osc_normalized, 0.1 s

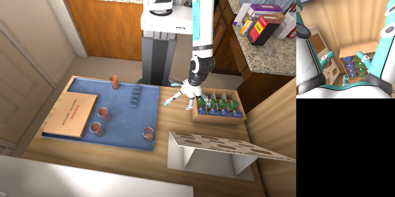R 563 204 953, 0 1 -100, -42 91 1, 158, tips 0 -118 127, 111 -36 129, 25 35 147, -69 95 129, -41 -13 146. Base. Camera 986 47 1552, -56 -6 -83, -14 99 2

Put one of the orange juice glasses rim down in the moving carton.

[0.079, -0.120, 0.008, 0.001, -0.001, -0.286, -1.00, 0.000, 0.000, 0.000, 0.000, 0.000, 0.000, 0.000, 0.000, 0.000, 0.000, 0.000, 0.000, 0.000, 0.000, 0.000, 0.000, 0.000, 0.000]
